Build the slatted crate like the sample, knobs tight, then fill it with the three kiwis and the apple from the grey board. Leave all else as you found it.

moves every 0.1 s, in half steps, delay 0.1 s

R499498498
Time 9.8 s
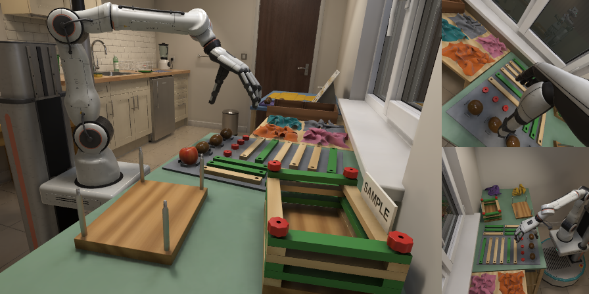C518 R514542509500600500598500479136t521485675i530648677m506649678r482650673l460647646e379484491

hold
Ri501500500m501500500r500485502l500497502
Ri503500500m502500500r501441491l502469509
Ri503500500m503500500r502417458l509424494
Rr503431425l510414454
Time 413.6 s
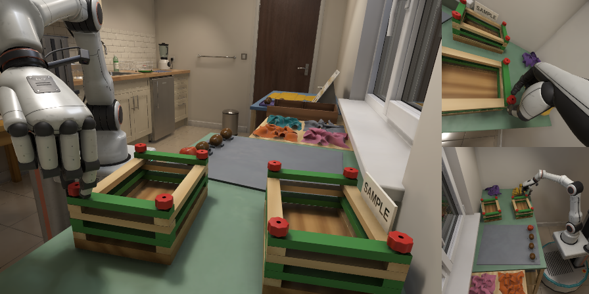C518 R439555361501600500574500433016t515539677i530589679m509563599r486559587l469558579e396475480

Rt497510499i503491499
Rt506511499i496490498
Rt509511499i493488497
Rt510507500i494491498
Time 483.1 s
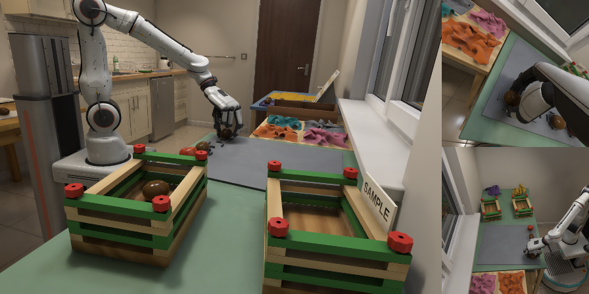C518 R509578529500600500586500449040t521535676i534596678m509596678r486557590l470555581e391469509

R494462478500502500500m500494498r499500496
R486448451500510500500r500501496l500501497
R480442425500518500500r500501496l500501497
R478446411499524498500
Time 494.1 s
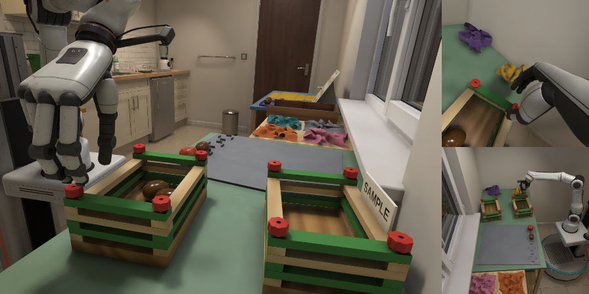C518 R447544359500600501478501402056t521528677i534605678m509605678r486557593l470556585e380472468

hold
hold
R506498522500494500500t500498500i500502500m500502500
R512498545500486500500t500497500i500504500m500504500
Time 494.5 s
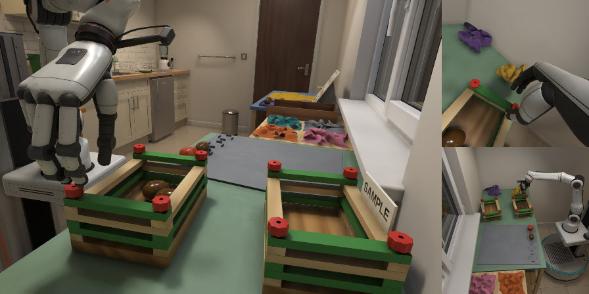C518 R447545359500600501478501402056t521528677i534605678m509605678r486557593l470556585e380472468

R522498574499476498500m500503500
R527498593499470498500
R528498603500468500500
R530500604500468500500
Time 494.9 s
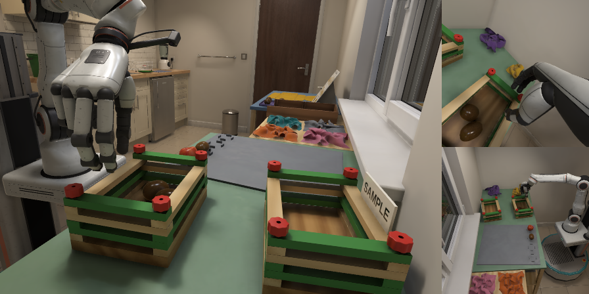C518 R453545375500600499497499400062t521525677i534609678m509608678r486557593l470556585e373470476

R531502603502466499500
R531506603503466500500
R531510603504466499500
R531514603504466499500
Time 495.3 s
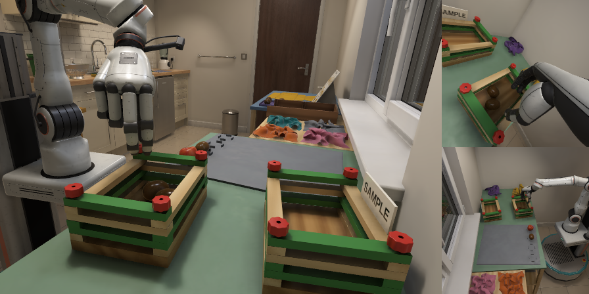C518 R460546398499600499522499402062t521525677i534609678m509608678r486557593l470556585e363469485

R531516603503466500500
R533520602503466500500
R531520600504466499500
R531520603504466499500
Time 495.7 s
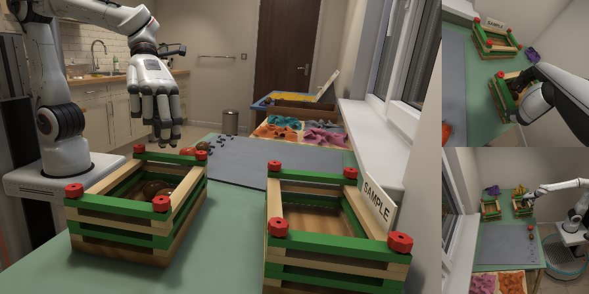C518 R467550420499600498546499411062t521525677i534609678m509608678r486557593l470556585e354470488

R532520604503466497500
R533522602504466499500
R531522600504466499500
R533522602504466499500
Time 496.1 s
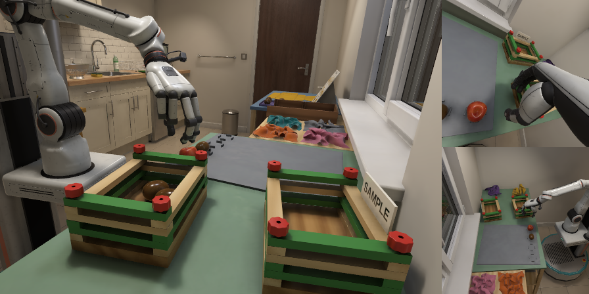C518 R474554442499600499567499426062t521525677i534609678m509608678r486557593l470556585e349471487

R531520603504466499500
R533520602504466499500
R531522600504466499500
R530524599504466499500
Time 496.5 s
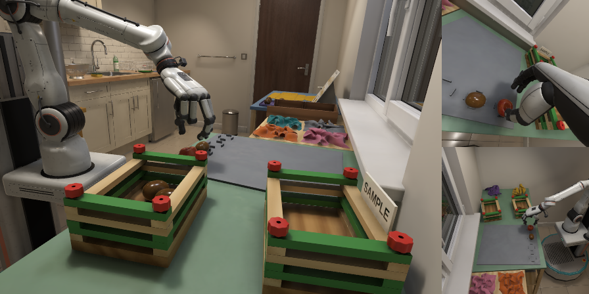C518 R481559464500600499583500445062t521525677i534609678m509608678r486557593l470556585e349471484

R527524586504470499500
R522526571504476499500
R515524548503486497500
R508522525
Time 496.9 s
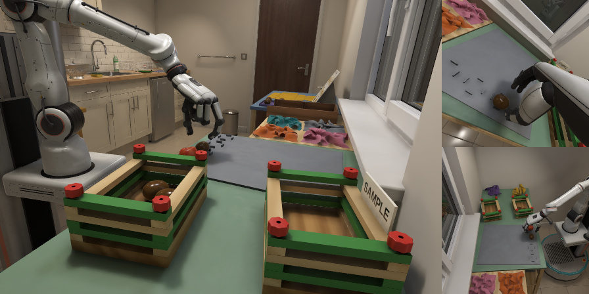C518 R486565481500600499593500463062t521525677i534609678m509608678r486557593l470556585e354470481

R502512509503500500500
hold
hold
hold
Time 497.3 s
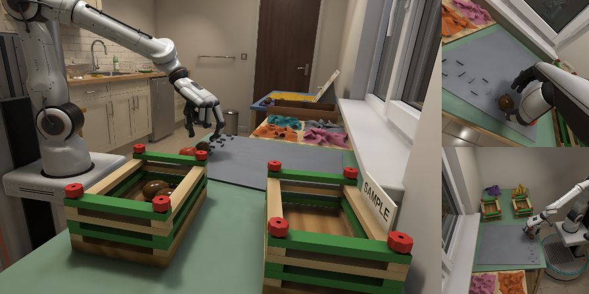C518 R487567483500600500593500463062t521525677i534609678m509608678r486557593l470556585e357470481

hold
R499500498
hold
R500500497
R499500496
hold
